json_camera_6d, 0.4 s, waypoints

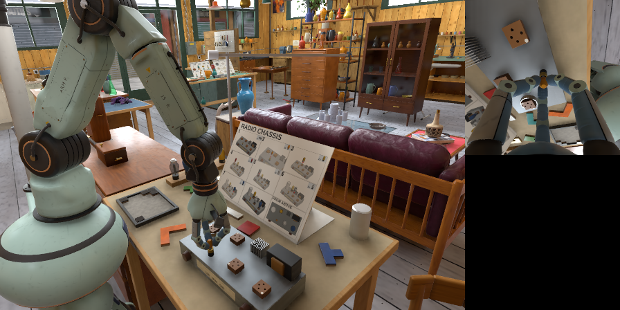R -57 220 714, 4 92 39, -99 -2 15, 9, tips 0 -12 146, 12 8 147, -10 6 146. Base. Camera 565, -5 -92 -38
{"arm": {"position": [-0.057, 0.220, 0.714], "rotation": [-0.143, 0.388, -0.911, -0.989, -0.018, 0.147], "gripper": 0.009, "thumb": [0.000, -0.012, 0.146], "index": [0.012, 0.008, 0.147], "middle": [-0.010, 0.006, 0.146]}, "base": [0.000, 0.000, 0.000]}

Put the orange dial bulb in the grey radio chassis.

{"arm": {"position": [-0.056, 0.220, 0.713], "rotation": [-0.135, 0.387, -0.912, -0.990, -0.013, 0.141], "gripper": 0.011, "thumb": [0.000, -0.014, 0.146], "index": [0.014, 0.009, 0.147], "middle": [-0.012, 0.007, 0.146]}, "base": [0.000, 0.000, 0.000]}
